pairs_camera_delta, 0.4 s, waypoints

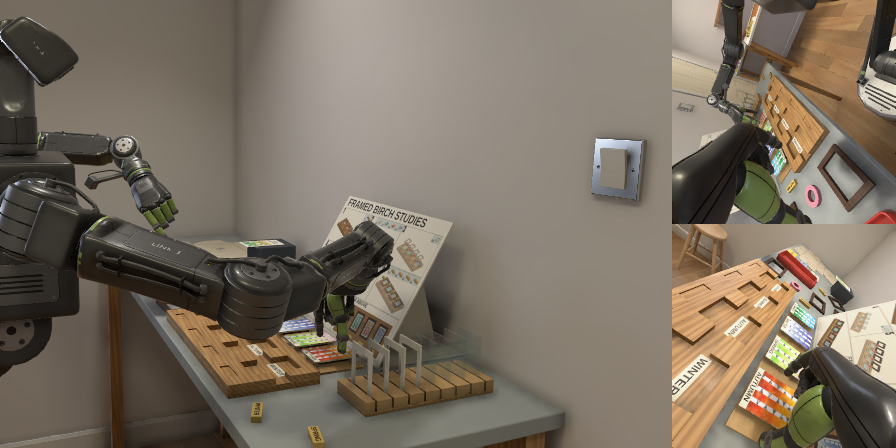R -10 210 1255, -4 99 17, -44 -17 88, 52, tips 15 1 124, 15 93 126, 6 44 74, -10 40 66, -22 39 60. L -396 27 1562, 38 87 31, -35 -17 92, 64, tips 15 7 124, 15 -100 125, 6 -44 75, -10 -40 66, -22 -39 59. Base. Camera 461, 3 -99 -16

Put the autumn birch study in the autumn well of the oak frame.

R: position x=-1 y=+18 z=+11 rotation rx=+0.1 ry=+0.1 rz=-0.4 grip=+1 thumb thumb_x=+0 thumb_y=+0 thumb_z=+0 index index_x=+0 index_y=-1 index_z=+0 middle middle_x=+0 middle_y=+0 middle_z=+0 ring ring_x=+0 ring_y=+0 ring_z=+0 little little_x=+0 little_y=+0 little_z=+0 | L: position x=+0 y=+0 z=+0 grip=-1 thumb thumb_x=+0 thumb_y=+0 thumb_z=+0 middle middle_x=+0 middle_y=+0 middle_z=+0 ring ring_x=+0 ring_y=+0 ring_z=+0 little little_x=+0 little_y=+0 little_z=+0 | base forward=+0 left=+0 turn_left=+0.0
